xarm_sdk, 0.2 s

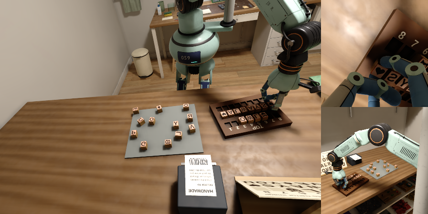R 465 412 860, -1 -3 -100, 46 -89 2, 29, tips 0 28 103, 18 9 147, -18 9 148. Camera 1024 230 1356, -64 -35 -68, -32 93 -17
arm.set_servo_cartesian([465.1, 412.4, 860.0, 178.8, 1.4, 27.3])
arm.set_gripper_position(175)
arm.move_thumb(0.0, 28.3, 102.6)
arm.move_index(17.7, 9.2, 147.0)
arm.move_middle(-17.7, 8.9, 147.7)

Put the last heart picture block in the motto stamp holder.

arm.set_servo_cartesian([465.1, 412.4, 860.2, 178.8, 1.3, 27.3])
arm.set_gripper_position(264)
arm.move_thumb(0.0, 28.3, 101.8)
arm.move_index(27.9, 14.9, 146.4)
arm.move_middle(-27.9, 14.6, 147.2)
